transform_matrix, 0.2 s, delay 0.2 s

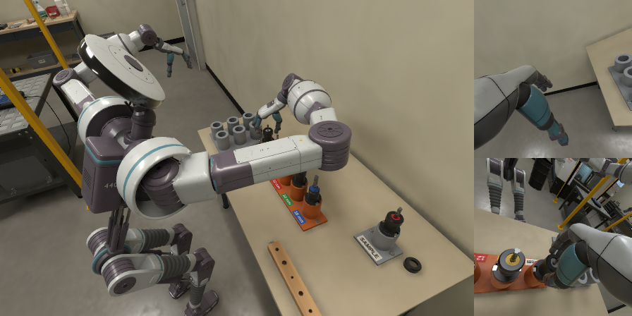R 671 -48 165, 2 2 -100, -71 71 0, 55, tips 22 20 153, 34 96 155, 9 96 154. L 603 587 330, 0 0 -100, -100 0 0, 119, tips 22 14 152, 30 -130 154, 6 -130 154. Camera -47 -740 916, 44 59 -68, 74 -66 -10
right matrix: -0.708 -0.706 0.015 0.671 -0.706 0.708 0.020 -0.048 -0.025 0.003 -1.000 0.165; gripper: 0.055; thumb: 0.022 0.020 0.153; index: 0.034 0.096 0.155; middle: 0.009 0.096 0.154
left matrix: 0.001 -1.000 -0.001 0.603 -1.000 -0.001 0.002 0.587 -0.002 0.001 -1.000 0.330; gripper: 0.119; thumb: 0.022 0.014 0.152; index: 0.030 -0.130 0.154; middle: 0.006 -0.130 0.154

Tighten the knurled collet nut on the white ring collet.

right matrix: 0.099 -0.995 0.004 0.670 -0.995 -0.099 0.000 -0.047 0.000 -0.004 -1.000 0.165
left matrix: 0.000 -1.000 0.000 0.603 -1.000 0.000 0.000 0.587 0.000 0.000 -1.000 0.330
